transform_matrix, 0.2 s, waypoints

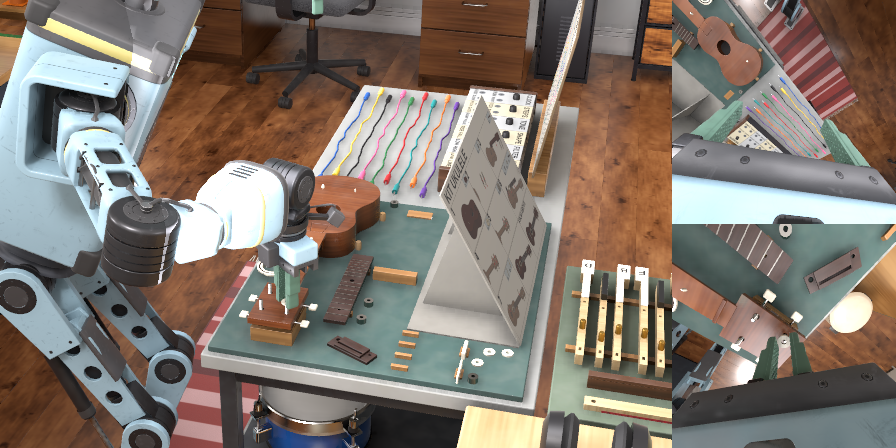R 369 -302 895, 0 0 -100, 61 -79 0, 17. L 366 282 1210, 0 0 -100, -42 91 0, 110. Base. Camera 494 -1782 1878, -3 87 -49, 100 4 1
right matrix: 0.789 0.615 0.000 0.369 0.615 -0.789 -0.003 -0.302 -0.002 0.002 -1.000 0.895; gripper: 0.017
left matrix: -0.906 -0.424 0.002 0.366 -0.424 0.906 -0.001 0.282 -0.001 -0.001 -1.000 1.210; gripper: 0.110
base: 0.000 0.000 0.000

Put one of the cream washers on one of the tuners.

right matrix: 0.788 0.616 0.000 0.369 0.616 -0.788 -0.004 -0.301 -0.002 0.003 -1.000 0.891; gripper: 0.000
